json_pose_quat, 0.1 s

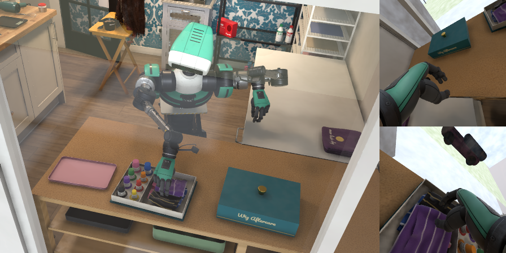R 815 -174 862, 3 -1 -100, 92 -39 3, 37, tips 15 21 125, 24 73 125, 7 73 125, -10 40 66, -21 39 60. L 492 278 990, -1 -1 -100, -100 -7 1, 24, tips 15 -27 124, 24 -66 125, 6 -66 125, -10 -40 66, -22 -39 59. Base. Camera 1904 -304 1993, -79 15 -59, 13 99 7
{"right": {"position": [0.815, -0.174, 0.862], "rotation": [0.015, 0.833, 0.553, 0.009], "gripper": 0.037, "thumb": [0.015, 0.021, 0.125], "index": [0.024, 0.073, 0.125], "middle": [0.007, 0.073, 0.125], "ring": [-0.010, 0.040, 0.066], "little": [-0.021, 0.039, 0.060]}, "left": {"position": [0.492, 0.278, 0.990], "rotation": [0.006, 0.733, -0.680, -0.002], "gripper": 0.024, "thumb": [0.015, -0.027, 0.124], "index": [0.024, -0.066, 0.125], "middle": [0.006, -0.066, 0.125], "ring": [-0.010, -0.040, 0.066], "little": [-0.022, -0.039, 0.059]}, "base": [0.000, 0.000, 0.000]}

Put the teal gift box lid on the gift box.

{"right": {"position": [0.813, -0.174, 0.871], "rotation": [0.014, 0.833, 0.553, 0.008], "thumb": [0.015, 0.021, 0.124], "index": [0.023, 0.072, 0.125], "middle": [0.006, 0.073, 0.125], "little": [-0.021, 0.039, 0.059]}, "left": {"position": [0.493, 0.278, 0.990], "rotation": [0.007, 0.734, -0.680, -0.002], "index": [0.024, -0.066, 0.126], "middle": [0.006, -0.067, 0.125], "ring": [-0.010, -0.040, 0.067], "little": [-0.021, -0.039, 0.059]}}
